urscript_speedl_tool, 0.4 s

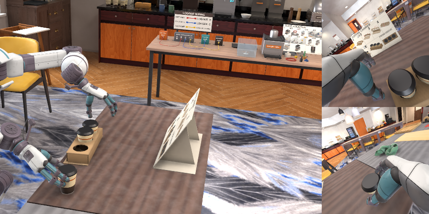R -338 834 1294, 72 64 28, 36 0 -93, 92, tips 22 2 154, 30 115 155, 6 115 154. L -255 798 1800, 19 98 -1, -98 19 9, 100, tips 22 2 153, 30 -118 154, 5 -119 155. Base. Camera 921, 2 38 92, 100 -6 0

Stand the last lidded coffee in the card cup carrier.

speedl(in_tool([-0.001, -0.001, 0.027, 0.00, 0.00, 0.00]), a=5) # right
rq_move(61) # right
set_thumb([0.000, 0.013, 0.000]) # right
set_index([0.000, -0.008, 0.000]) # right
set_middle([0.000, -0.007, 0.000]) # right
speedl(in_tool([0.000, 0.000, 0.000, 0.00, 0.00, 0.00]), a=5) # left
rq_move(41) # left
set_thumb([0.000, 0.000, 0.000]) # left
set_index([0.000, 0.000, 0.000]) # left
set_middle([0.000, 0.000, 0.000]) # left
set_base([0.000, 0.000, 0.000])
